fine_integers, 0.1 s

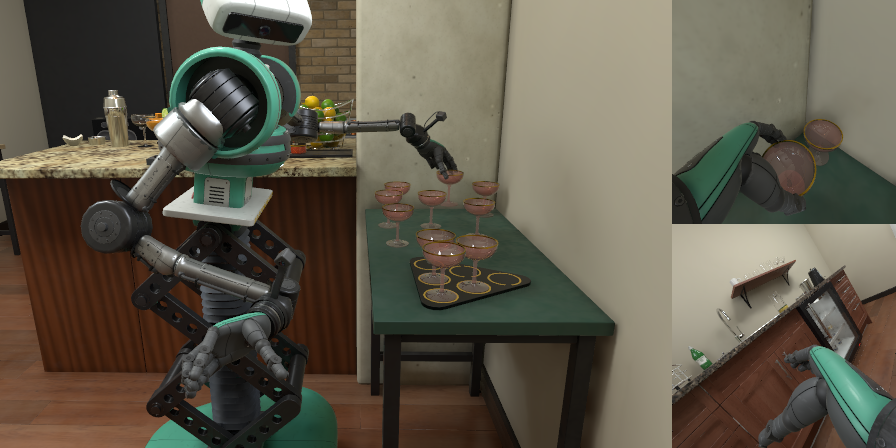R 119 -543 78, 31 -93 -20, -92 -34 17, 96, tips 15 -12 123, 21 106 124, 4 106 125, -13 107 122, -28 104 102. L 598 517 148, 46 -22 -86, -42 -91 0, 82, tips 15 1 124, 24 -96 125, 6 -96 126, -10 -42 56, -22 -42 51. Base. Camera 271 -1140 465, -3 96 -28, 100 3 -1
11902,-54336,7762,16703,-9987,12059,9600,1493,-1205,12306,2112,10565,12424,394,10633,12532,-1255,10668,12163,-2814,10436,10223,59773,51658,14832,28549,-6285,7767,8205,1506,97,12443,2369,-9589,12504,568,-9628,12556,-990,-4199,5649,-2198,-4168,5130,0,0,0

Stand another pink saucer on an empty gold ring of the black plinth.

11861,-54376,7743,16704,-9995,12059,9600,1492,-1200,12307,2112,10562,12425,393,10631,12533,-1256,10666,12164,-2815,10434,10224,59589,50299,19397,28310,-6883,7699,6718,1673,-1707,12541,2328,-8373,12605,602,-9018,12558,-996,-4225,5604,-2169,-4180,5089,8,-13,-1
